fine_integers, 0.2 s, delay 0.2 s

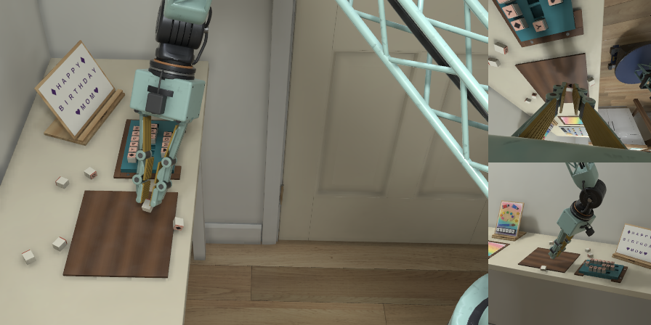R 601 -473 67, 18 52 -84, -95 33 0, 17. Base. Camera 406 424 1035, 1 -71 -70, -100 -2 1
60109,-47343,6728,-15270,21415,4548,1685,0,0,0

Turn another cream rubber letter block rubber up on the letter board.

60412,-47769,6705,-13113,24493,2636,996,-2,1,-1
